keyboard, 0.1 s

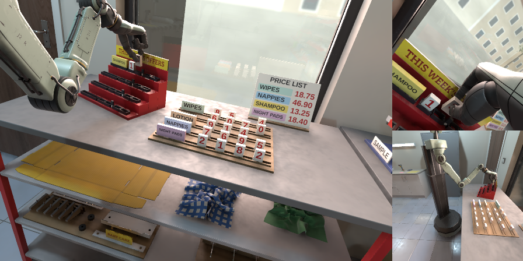R -218 220 1038, 30 94 19, 52 -33 79, 0, tips 19 42 148, 22 69 150, 8 53 78, -13 50 69. Base. Camera 1269, 6 46 89, 99 -14 0

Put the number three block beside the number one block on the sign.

> f9 i1 e1 l1
